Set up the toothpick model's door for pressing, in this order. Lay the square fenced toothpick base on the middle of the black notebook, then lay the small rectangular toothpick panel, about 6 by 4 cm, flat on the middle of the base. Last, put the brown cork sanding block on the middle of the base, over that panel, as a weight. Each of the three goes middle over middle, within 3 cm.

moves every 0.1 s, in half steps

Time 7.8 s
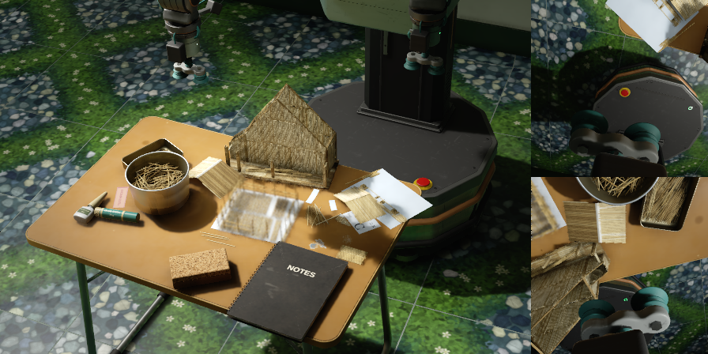C538 R446739632500600500412500547040e474649699 L561730616500600500412500547040e625648639

hold
R500504500 L500504500
R500516500e500516500 L500516500e500516500
R500532500e500534500 L500532500e500534500
R500544500e500542500 L500544500e500544500
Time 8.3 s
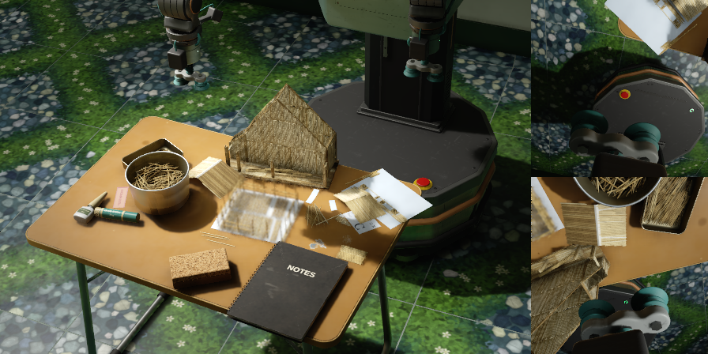C538 R446744632500600500412500547040e474653699 L561736616500600500412500547040e625651639

R500552500e498546496 L500552500e498546496
R500548500e498544499 L500548500e500544497
R500542500e500540500 L500542500e500540500
R502540501e500540500 L502538501e500540500
R500538500e500540500 L500538500e500540500
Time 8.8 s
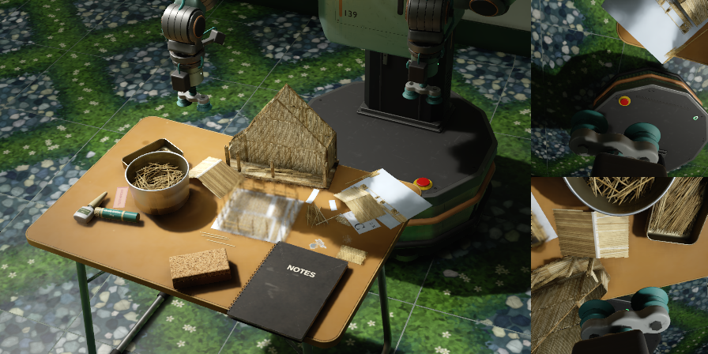C538 R446757632500600500412500547040e474665699 L561748616500600500412500547040e625663638

R500538500e500540500 L500540500e500540500
R500536500e502538501 L500538500e500538503
R500528500e502536504 L500526500e502536507
Re502520504 L500510500e501520506
hold
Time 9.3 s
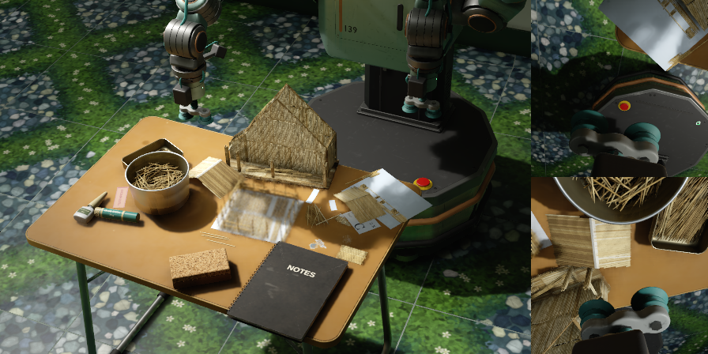C538 R446763632500600500412500547040e474674699 L561755616500600500412500547040e625673639

hold
hold
L500502500
hold
Le491482521
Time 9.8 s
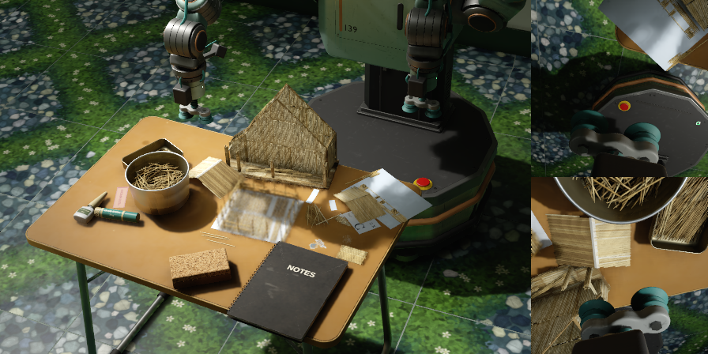C538 R446763632500600500412500547040e474674699 L561755616500600500412499547040e625672639

Le479464545
Le470458556
Le464458556
L500500500e460462555
Le457468555
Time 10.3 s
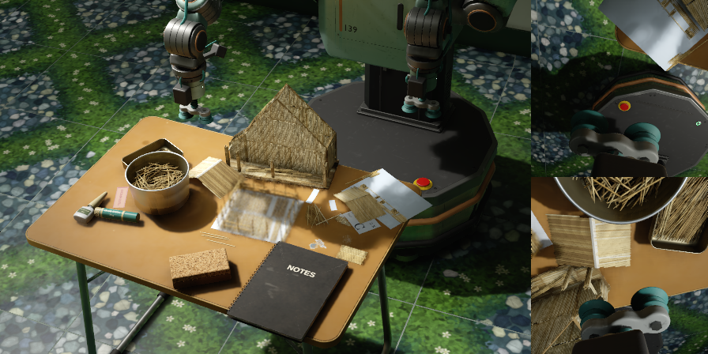C538 R446763632500600500412500547040e474674699 L561755616500600500412500547040e616662653

Le453472554
L485494496e459484534
L468486492e468496507
L442480486502498501500
L420472481502496501500
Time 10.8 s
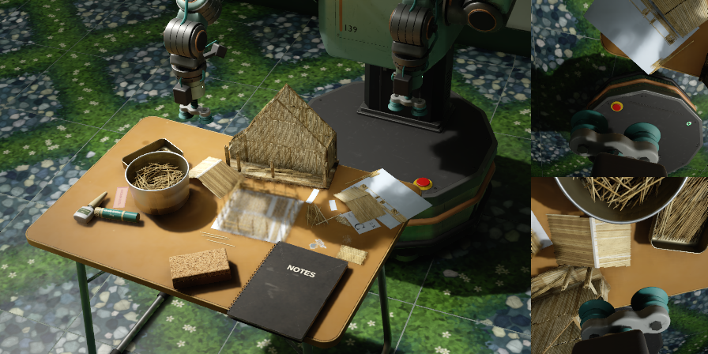C538 R446763632500600500412500547040e474674699 L551752613500600501411499546040e605658660

L407466478500494500500
L401464476
L401464476499496502500
L401464476500496503500
L401462476500496503500
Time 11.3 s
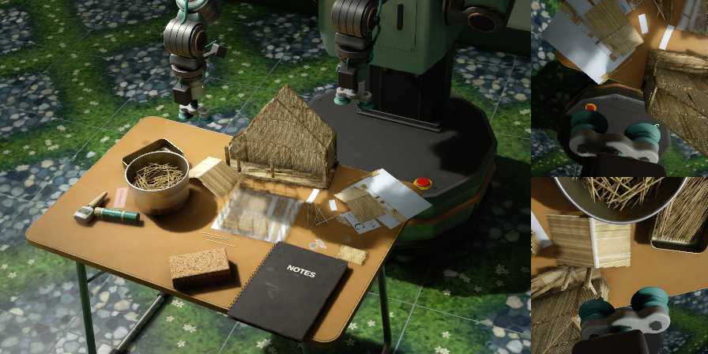C538 R446763632500600500412500547040e474674699 L523742607500600501410499543040e586664656

L399464474499496502500
L401468476499496502500
L399474474502496501500
L399494474502496501500
L401520476499496502500
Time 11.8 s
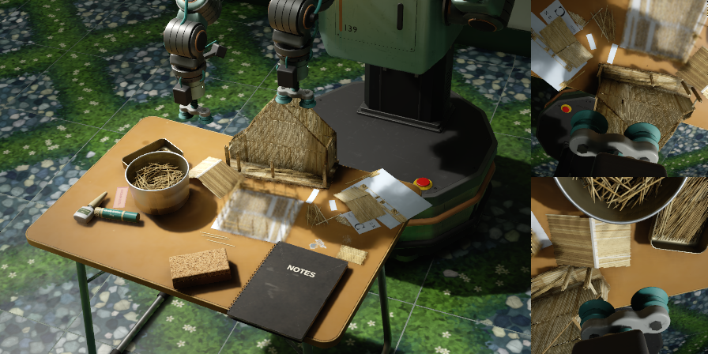C538 R446764632500600500412500547040e474674699 L495736600499600502408499539040e562678653

L418554480499496502500
L443582484499496502500
L467600486499496502500
L485608493499496502500
L497606497499496502500
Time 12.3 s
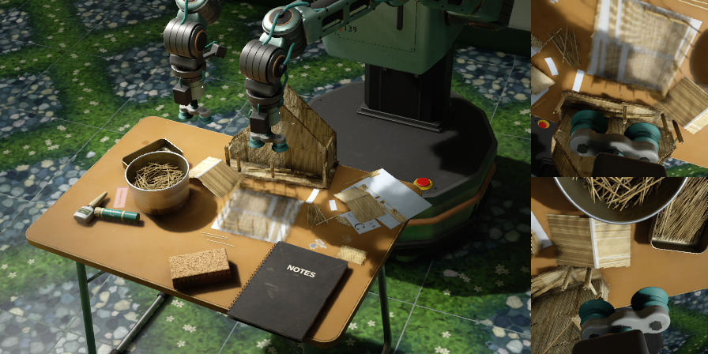C538 R446764632500600500412500547040e474674699 L484761597499600502407498536040e549696647

L501602498499496502500
L501582498
L500556500
L500530500
hold
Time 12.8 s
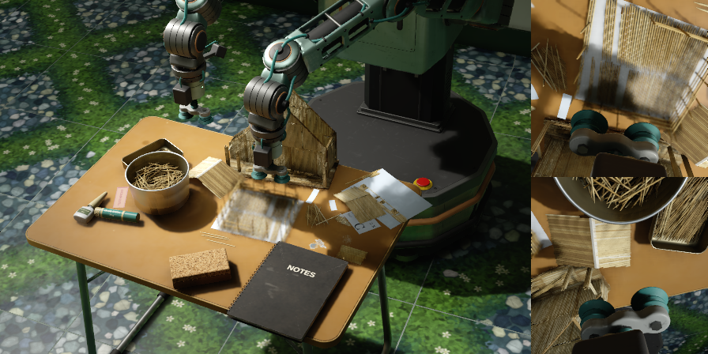C538 R446764632500600500412500547040e474674699 L484778597498600502406498534040e548703643

hold
hold
L493502489498500499460
L488510477
L485534475
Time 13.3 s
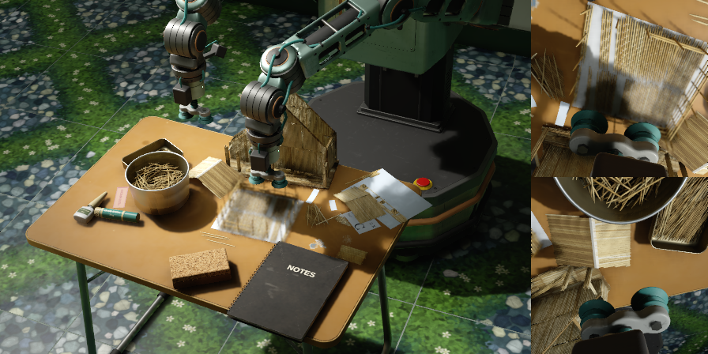C538 R446764632500600500412500547040e474674699 L482779594499600501406499534000e546706643

L486554476498502499500
L491566485
L498566496498500499500
L500554500
L500536500
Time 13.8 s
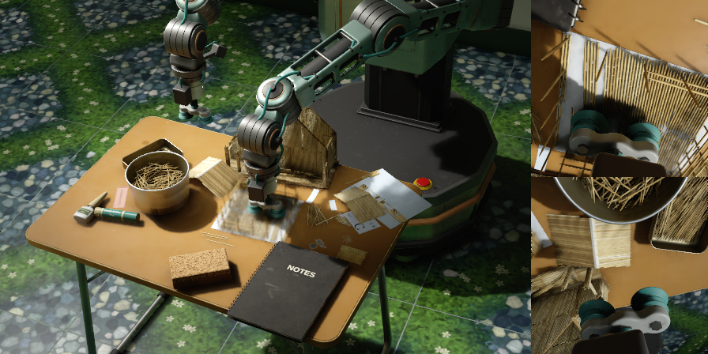C538 R446764632500600500412500547040e474674699 L481795591500600501406500535000e542720640

L500524500
L500518500
hold
hold
hold
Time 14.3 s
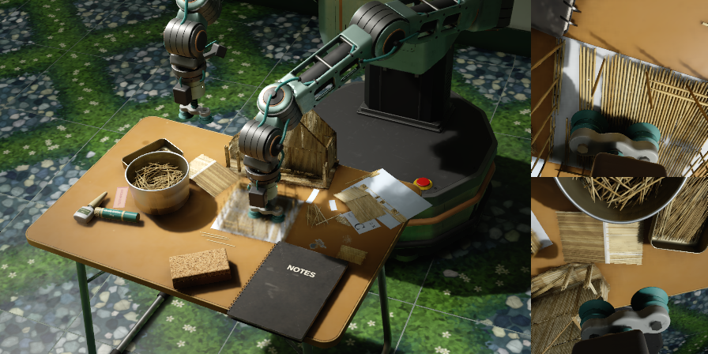C538 R446763632500600500412500547040e474674699 L481798591499600501406499535000e542722640

L501486498
L503468497
L510446490500502500500
L519434477500504500500
L535446457500506500500
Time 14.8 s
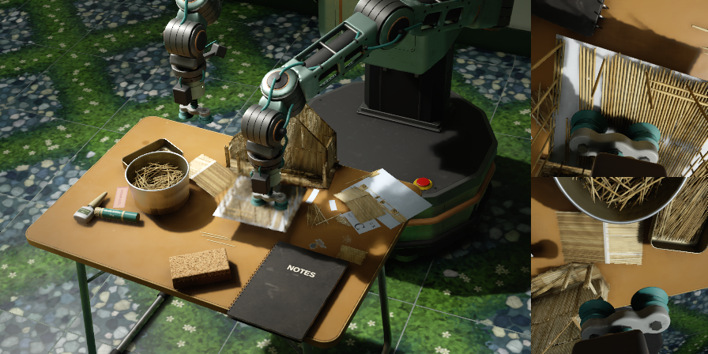C538 R446763632500600500412500547040e474674699 L484786587500600500407500537000e544716640

L551464438500508500500
L558484429500508500500
L561498426500506500500
L562504424500506500500
L560506427500508500500
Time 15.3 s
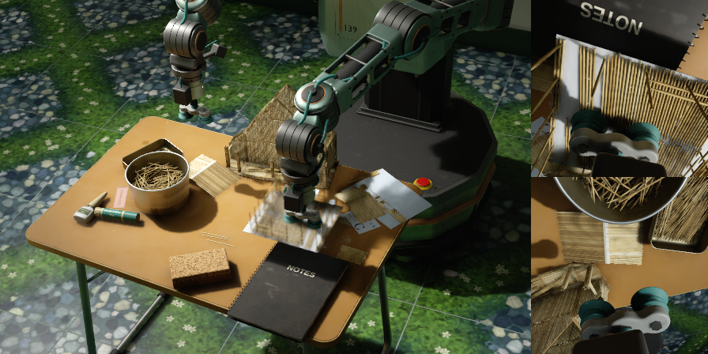C538 R446764632500600500412500547040e474674699 L499783569500600500409500542000e552718631

L556508432500508500500
L551514438500506500500
L537520455
L522522474
L509512489497502500500
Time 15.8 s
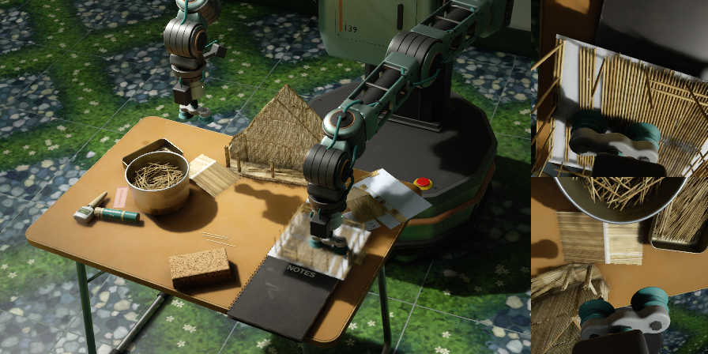C538 R446764632500600500412500547040e474674699 L510788555500600500411500546000e558730623

L503504497
hold
hold
L500512500
L500524500
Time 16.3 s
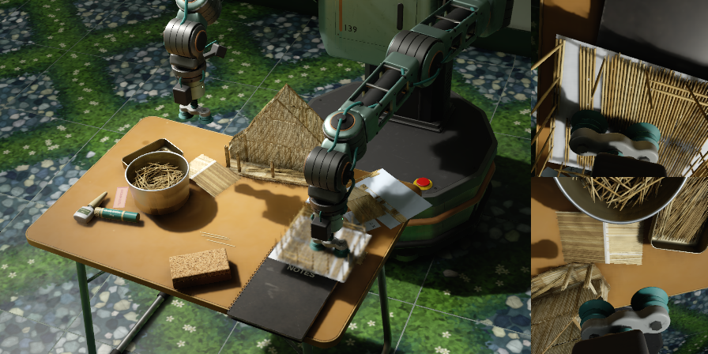C538 R446763632500600500412500547040e474674699 L511789555500600500411500546000e558729623

L500528500
L498524499
L500520500
L500516500
hold
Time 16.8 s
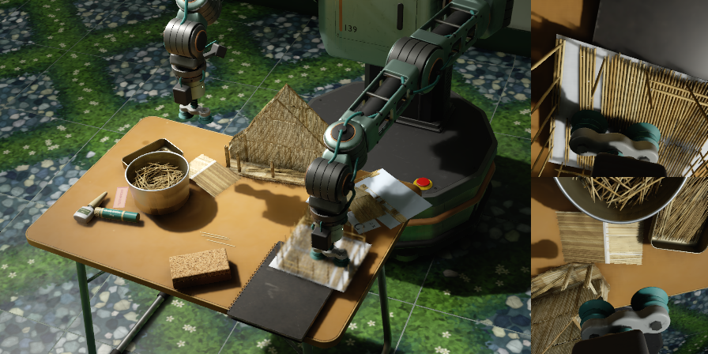C538 R446763632500600500412500547040e474674699 L510795555499600500411499546000e558733623

hold
hold
L500504500501500498530
hold
hold
hold
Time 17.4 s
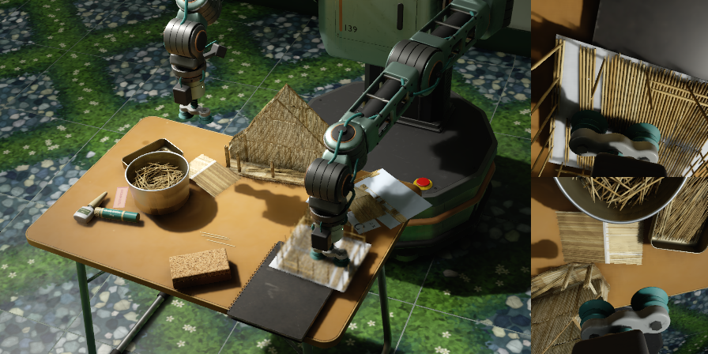C538 R446763632500600500412500547040e474674699 L511795555500600500411500546040e558734623

hold
L500500500
L500502500
L500506500
L497506495496500502500
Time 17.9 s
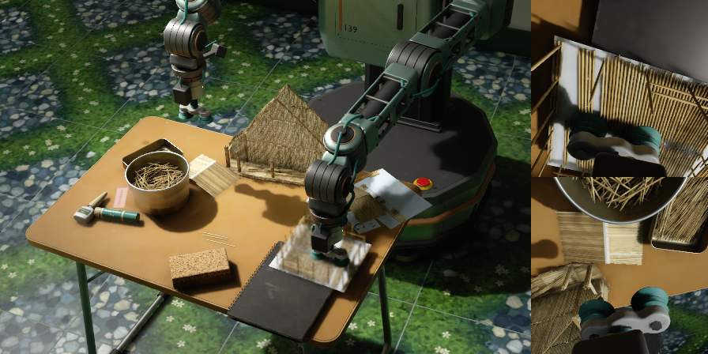C538 R446763632500600500412500547040e474674699 L510796555500600500411500546040e558735623

L492502488491500505500
L488500483489500507500
L485500477488500508500
L482500475485500511500
L480498471483500512500
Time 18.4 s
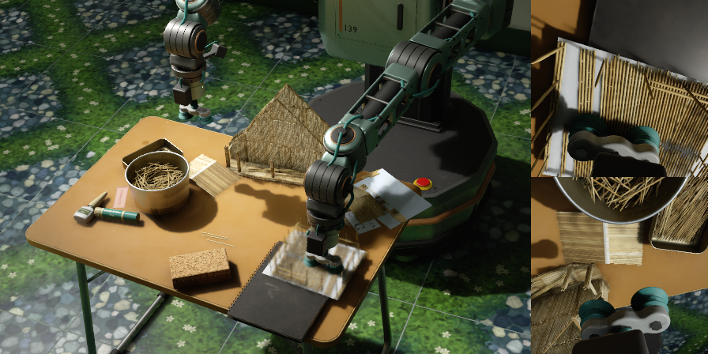C538 R446764632500600500412500547040e474674699 L506796549491599488411498546040e558735623

L480496471481500513500
L480498471480500515500
L480496471481500513500
L480498474483500512500
L483500476484500510500
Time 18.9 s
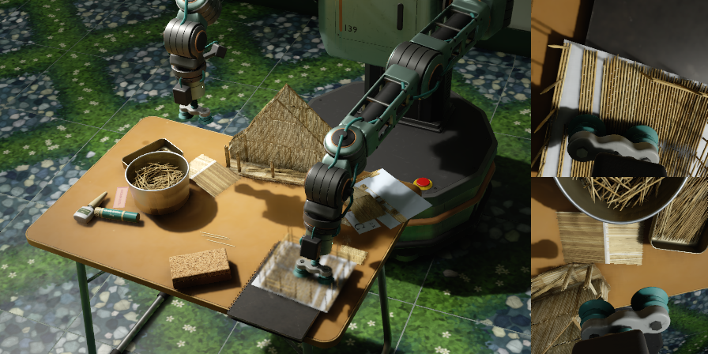C538 R446764632500600500412500547040e474674699 L501795541480594471412495547040e558735622

L485496480485500509500
L490498487489500507500
L495500493
hold
hold
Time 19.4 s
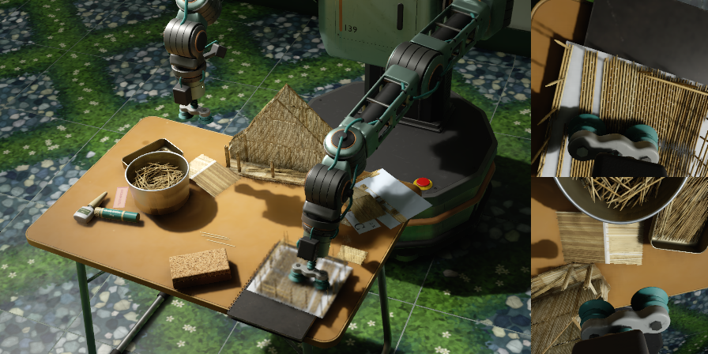C538 R446763632500600500412500547040e474674699 L499794539476591466412495547040e558736622

hold
L497502497499500502500
L492502494495500503500
L488502493493502505500
L486500491492502506500
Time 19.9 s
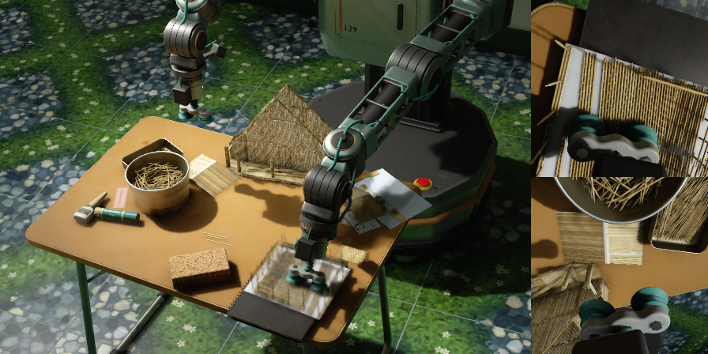C538 R446763632500600500412500547040e474674699 L497794538473589463412494548040e558737622

L488500493492500506500
L489500494493500505500
hold
hold
hold
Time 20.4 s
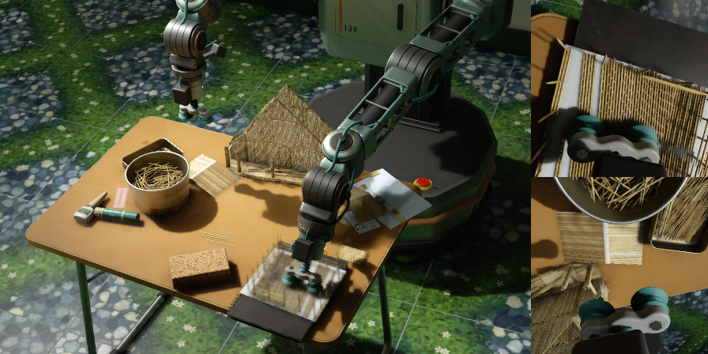C538 R446763632500600500412500547040e474674699 L496794537471587460413493548040e558737623

L500484500
L500466500
L503444505504504495500
L508430512510510490500
L519434524517516488500
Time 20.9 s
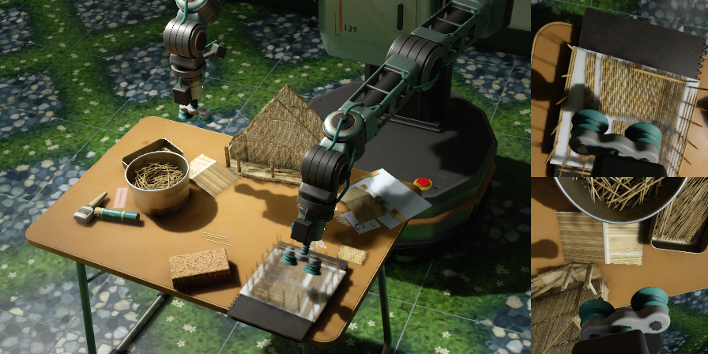C538 R446764632500600500412500547040e474674699 L497781539473590466415495552040e558731623

L529450534520520485500
L538472549521522484500
L546496558521522484500
L547510562522522482500
L549520561522520482500
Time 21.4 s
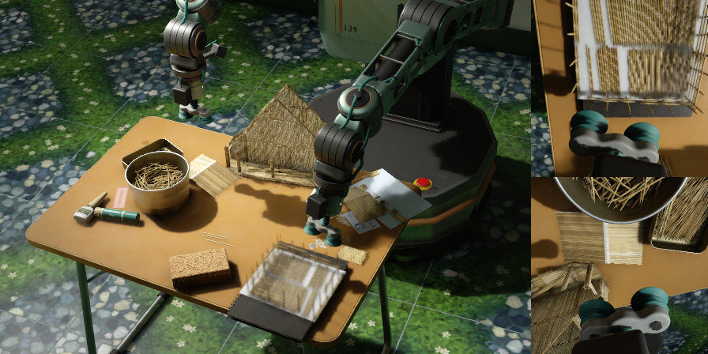C538 R446763632500600500412500547040e474674699 L507777551482597486426496567040e563712624

L547526556522520482500
L544528554521520484500
L536526545519516487500
L526520532513512490500
L513512516507508495500
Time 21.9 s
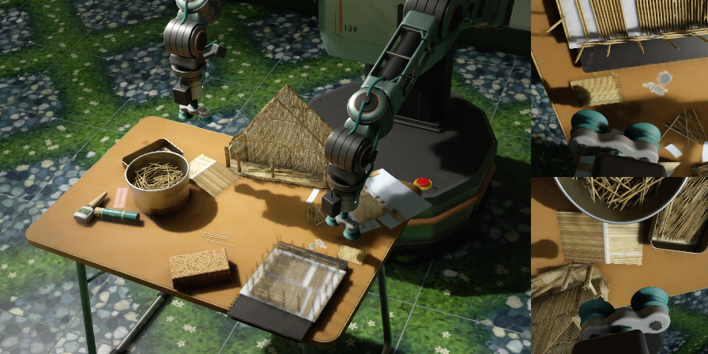C538 R446764632500600500412500547040e474674699 L518784565495600505437493577040e566706626

hold
hold
hold
L500512500500500500460
L497528500
L496542499
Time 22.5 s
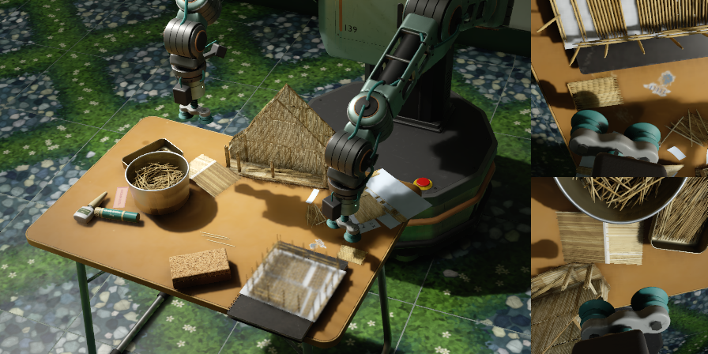C538 R446763632500600500412500547040e474674699 L518787565495600506438492578040e565707625

L497548500
L500542500500502500500
L500530500
L498520499500500500500
L500514500
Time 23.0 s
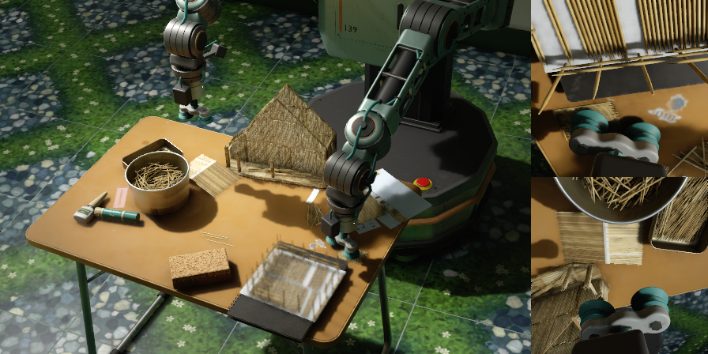C538 R446764632500600500412500547040e474674699 L517797565495600506438492578000e564714623

L500508500
hold
hold
L502486501
L502466501
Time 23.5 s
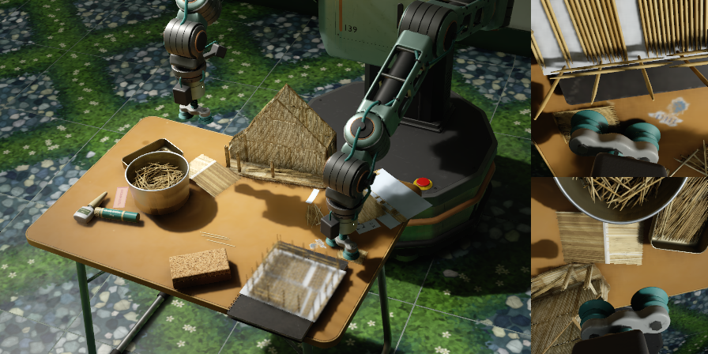C538 R446764632500600500412500547040e474674699 L517797565496600506438493578000e564713624

L500436500495500506500
L497416497487500510500
L483410489481498513500
L463422475480498515500
L442452457480500515500
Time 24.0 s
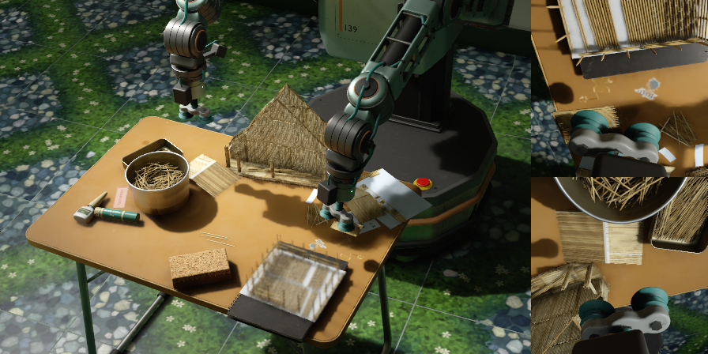C538 R446763632500600500412500547040e474674699 L513776562486599493438497578000e566700629

L425480446480500515500
L422502444480500515500
L427510448480500515500
L445514460485500511500
L465518474491500508500
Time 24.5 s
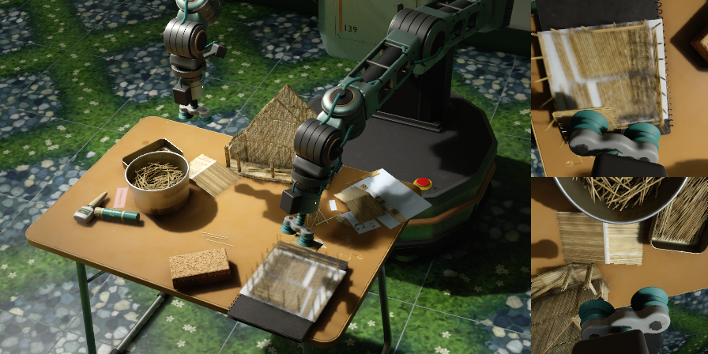C538 R446764632500600500412500547040e474674699 L495775549475594478438502578000e558721625

L485512487
L494504498
hold
L500500500500500500500
L500502500
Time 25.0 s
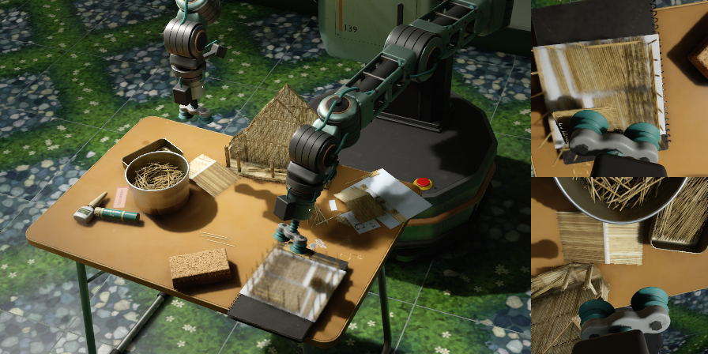C538 R446764632500600500412500547040e474674699 L492777547473593475438503578000e557727624

L500514500
L500530500
L500550500
L502560501500500500500
L500552500
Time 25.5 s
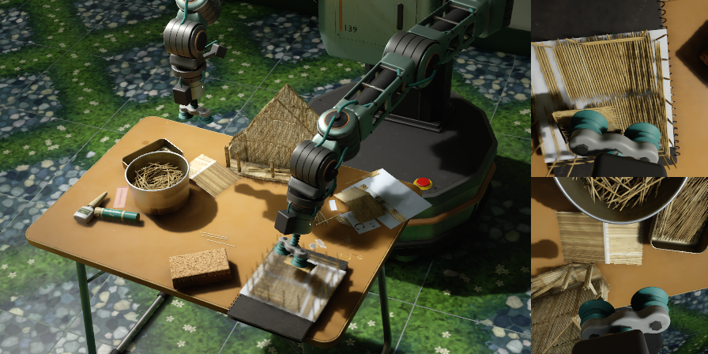C538 R446764632500600500412500547040e474674699 L492787547473593475438503578000e556731624

L500538500
L500528500
L500518500
L500508500
L500504500
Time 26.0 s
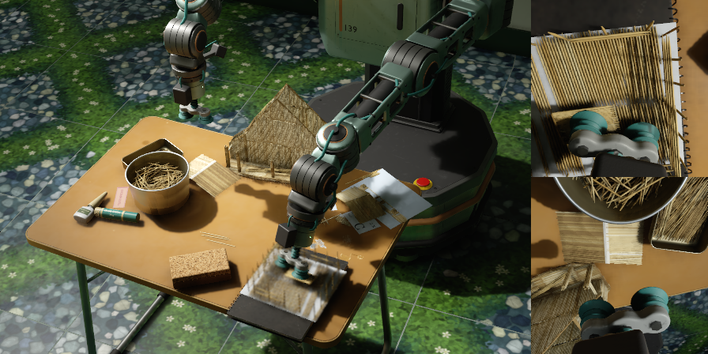C538 R446763632500600500412500547040e474674699 L492793547474593474438504578000e556736624

hold
hold
R503500484496496502500 L500504500500500500530
R506502464492490504500 L500502500
R510502441488482505500 L500500500
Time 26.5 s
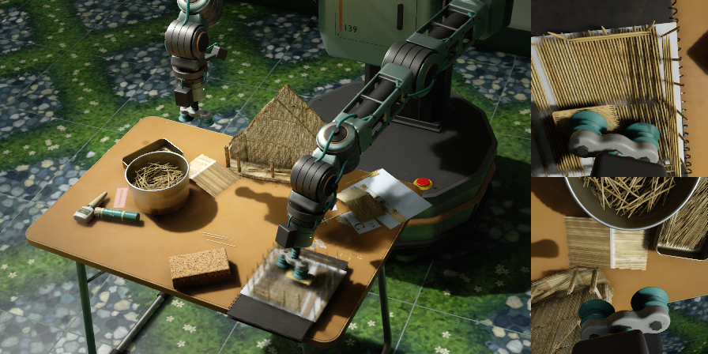C538 R447764628499600497410500544040e475675698 L492793547473593475438503578000e556736624

R514504423483476504500 L500496500
R514506413479474506500 L501480498
R511508411478474508500 L500460500
R511510408478472508500 L503442503501496498500
R507514410479472506500 L506436505505492497500
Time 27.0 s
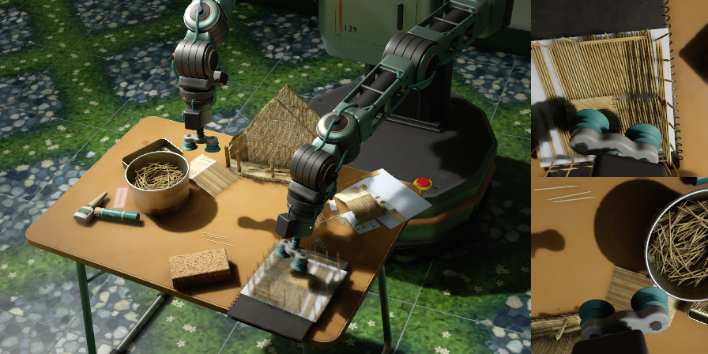C538 R450766605496598479402500520040e477684687 L492785547474593475437503577040e556730624

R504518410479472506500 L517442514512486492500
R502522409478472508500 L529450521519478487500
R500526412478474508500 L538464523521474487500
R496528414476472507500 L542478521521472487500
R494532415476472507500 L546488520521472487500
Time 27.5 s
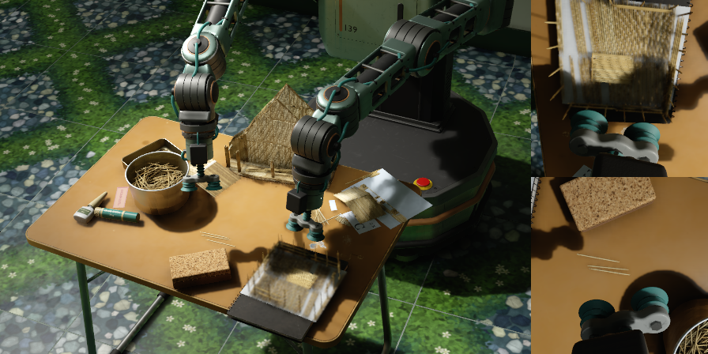C538 R451772580498592460400495494040e474703676 L500774552488598486422500563040e557724625

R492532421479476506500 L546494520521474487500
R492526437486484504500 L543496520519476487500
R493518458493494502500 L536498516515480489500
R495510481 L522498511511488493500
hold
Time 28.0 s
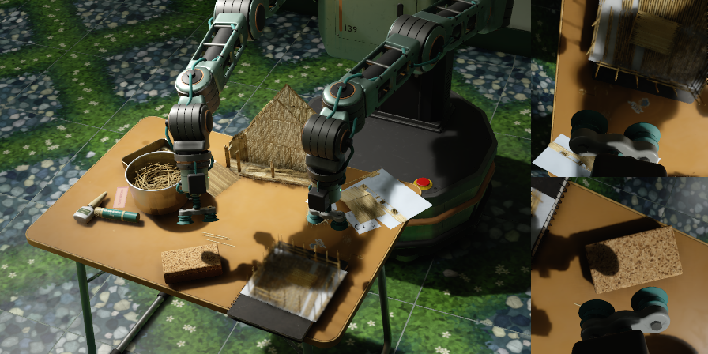C538 R449778566501587451402491482040e472726669 L510772556500600500412500547040e558722625

R498500499499500502500
hold
R498500499498502499500
R490510497493508496500
R478520492485514493500
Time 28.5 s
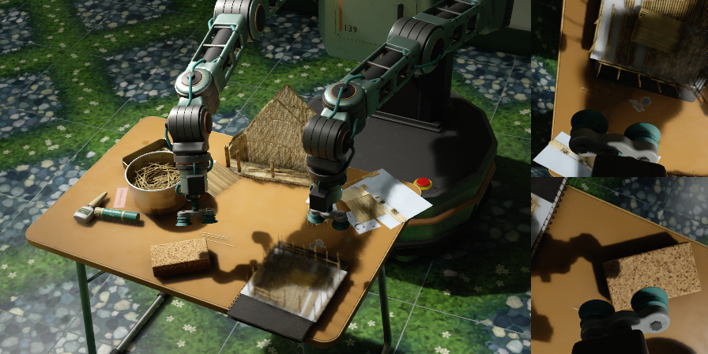C538 R448779566500586449402491485040e472726669 L510772556500600500411500547040e558722624

R472528487479520491500
R473534486478522489500
R478534482478522489500
R484530482482518490500
R493524484489510494500
